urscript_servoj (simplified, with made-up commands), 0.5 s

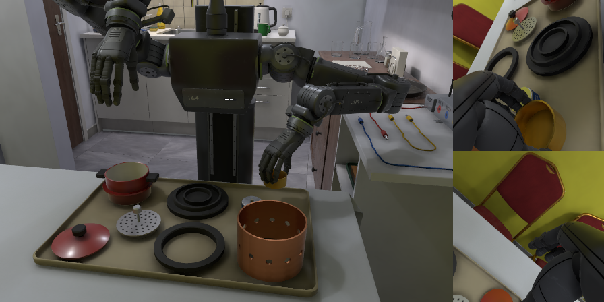R joints 137 26 -117 92 -81 67 -118, 562 -80 324, 0 0 -100, 100 0 0, 81, tips 13 -10 103, 18 89 104, 3 90 105, -11 90 102, -24 88 86. L joints 34 76 -37 135 78 -60 3, 391 209 85, 0 0 -100, -64 77 0, 52, tips 13 -9 104, 17 -73 105, 3 -73 105, -10 -67 102, -23 -69 92. Torso joints 598. Base. Camera 1182 211 503, -90 -14 -41, -16 99 0
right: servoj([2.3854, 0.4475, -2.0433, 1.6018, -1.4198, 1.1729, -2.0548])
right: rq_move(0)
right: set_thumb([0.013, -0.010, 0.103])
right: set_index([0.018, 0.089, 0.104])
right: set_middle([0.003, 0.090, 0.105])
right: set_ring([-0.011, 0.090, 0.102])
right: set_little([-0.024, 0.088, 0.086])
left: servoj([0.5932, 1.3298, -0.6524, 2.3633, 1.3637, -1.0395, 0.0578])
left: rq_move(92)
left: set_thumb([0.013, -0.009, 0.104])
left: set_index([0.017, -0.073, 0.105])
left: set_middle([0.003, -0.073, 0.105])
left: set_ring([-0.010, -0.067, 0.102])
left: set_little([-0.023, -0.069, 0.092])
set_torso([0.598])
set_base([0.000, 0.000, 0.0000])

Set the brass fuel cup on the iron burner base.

right: servoj([2.3877, 0.4479, -2.0419, 1.6014, -1.4177, 1.1749, -2.0561])
left: servoj([1.0133, 0.8551, -1.0115, 2.3103, 1.1047, -1.3076, 0.4396])
left: rq_move(139)
left: set_thumb([0.014, -0.024, 0.102])
left: set_index([0.017, -0.063, 0.105])
left: set_middle([0.003, -0.067, 0.104])
set_torso([0.597])
set_base([0.000, 0.000, 0.0004])
